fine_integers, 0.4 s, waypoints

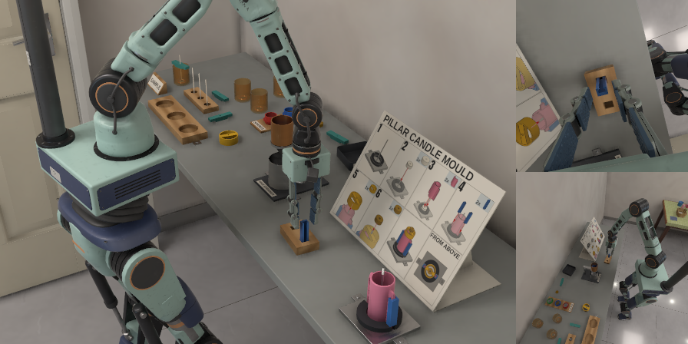R 313 -300 91, -1 0 -100, -95 31 1, 37. Base. Camera -647 -1303 1078, 54 66 -53, 77 -64 -2
31280,-30027,9073,18336,-25400,-138,3663,0,0,0

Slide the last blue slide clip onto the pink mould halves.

31285,-30114,7925,18337,-25399,-85,3663,-7,2,0
